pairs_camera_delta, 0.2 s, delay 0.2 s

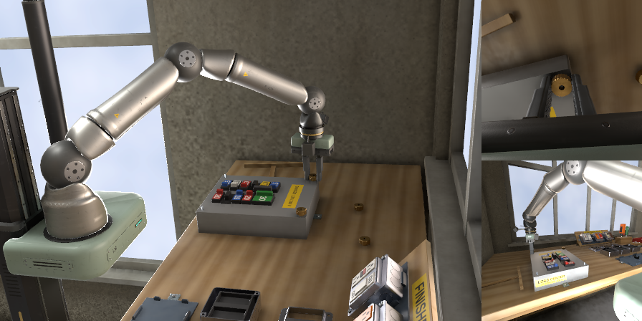R 207 44 1605, 7 93 36, 91 8 -41, 24. Camera 703, -7 -93 -36

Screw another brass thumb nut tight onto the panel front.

position x=+0 y=+1 z=+0 rotation rx=+0.0 ry=+0.9 rz=+0.3 grip=+12
